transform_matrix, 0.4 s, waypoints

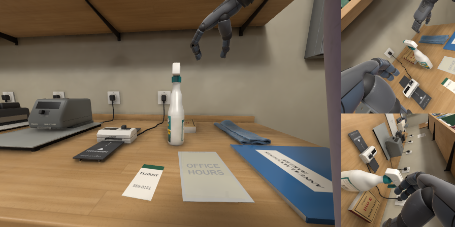R 436 -381 286, 34 -48 -81, 86 50 6, 53, tips 17 6 106, 26 74 107, 7 74 107. L 498 -24 370, 0 0 -100, -49 87 0, 83, tips 17 11 104, 26 -92 107, 7 -92 107. Head -40 9. Camera 238 -61 163, 76 -64 -15, -64 -77 0
right matrix: -0.377 0.863 0.336 0.436 0.720 0.502 -0.480 -0.381 -0.583 0.061 -0.810 0.286; gripper: 0.053; thumb: 0.017 0.006 0.106; index: 0.026 0.074 0.107; middle: 0.007 0.074 0.107
left matrix: -0.871 -0.492 -0.002 0.498 -0.492 0.871 -0.002 -0.024 0.002 -0.001 -1.000 0.370; gripper: 0.083; thumb: 0.017 0.011 0.104; index: 0.026 -0.092 0.107; middle: 0.007 -0.092 0.107
head: -0.700 0.150

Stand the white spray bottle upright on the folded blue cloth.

right matrix: -0.530 0.721 0.447 0.470 0.569 0.693 -0.443 -0.322 -0.629 0.019 -0.777 0.315; index: 0.026 0.075 0.107; middle: 0.007 0.075 0.107
left matrix: -0.871 -0.492 -0.002 0.499 -0.492 0.871 -0.002 -0.024 0.003 -0.001 -1.000 0.370
head: -0.701 0.150
